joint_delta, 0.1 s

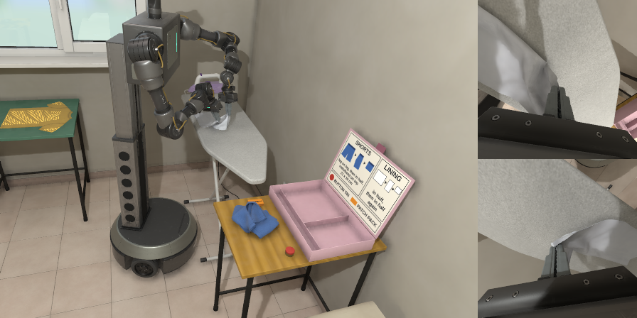R joints 13 -2 -57 109 -21 -93 17, 364 96 191, 37 26 -89, -84 50 -21, 2. L joints 73 37 -103 119 -63 -30 44, 419 188 190, 15 -17 -98, 84 -50 21, 2. Torso joints 945. Base. Camera 529 -1686 1049, -1 85 -53, 99 7 9

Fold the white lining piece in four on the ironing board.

R513487509464501519493498 L491511506459523517445498 B500500500
